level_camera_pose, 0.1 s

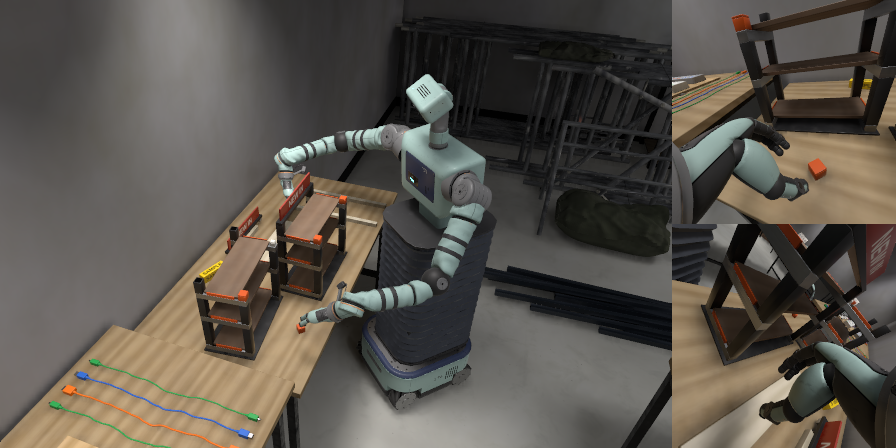R -178 1174 1740, 0 100 0, 7 0 -100, 44, tips 12 11 105, 18 68 105, 4 67 105. L -65 1232 1158, -21 83 52, 93 0 37, 44, tips 13 -11 105, 18 -67 105, 4 -67 105. Base. Camera 1336, 1 59 81, 100 -1 0
R455793685500600500507500400044t500500500i500500500m500500500 L484808539479583552593500537044t500500500i500500500m500500500 B500500500

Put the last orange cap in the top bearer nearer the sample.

R456797685500600500507500400044 L484812539479582553593500537044
